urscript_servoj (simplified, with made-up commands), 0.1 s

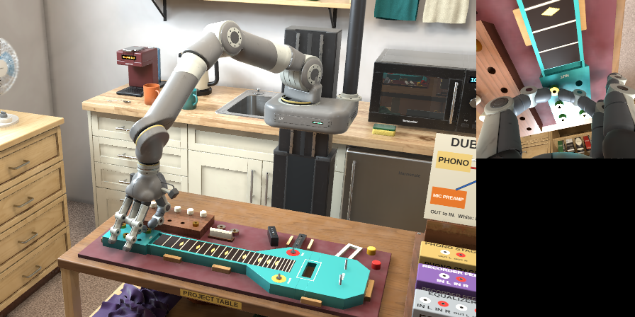R joints 30 64 15 67 -36 58 -8, 701 -260 52, 3 -4 -100, 96 -29 4, 10, tips 0 -20 158, 30 103 173, 0 14 160, -30 100 175. Torso joints 872. Base. Camera 1970 448 809, -88 -31 -35, -34 94 2
servoj([0.5172, 1.1108, 0.2665, 1.1723, -0.6246, 1.0101, -0.1443])
rq_move(238)
set_thumb([0.000, -0.020, 0.158])
set_index([0.030, 0.103, 0.173])
set_middle([0.000, 0.014, 0.160])
set_ring([-0.030, 0.100, 0.175])
set_torso([0.872])
set_base([0.000, 0.000, 0.0000])

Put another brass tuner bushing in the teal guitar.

servoj([0.5174, 1.1091, 0.2667, 1.1736, -0.6241, 1.0101, -0.1443])
rq_move(230)
set_thumb([0.000, -0.023, 0.158])
set_index([0.030, 0.102, 0.174])
set_middle([0.000, 0.017, 0.160])
set_ring([-0.030, 0.099, 0.175])
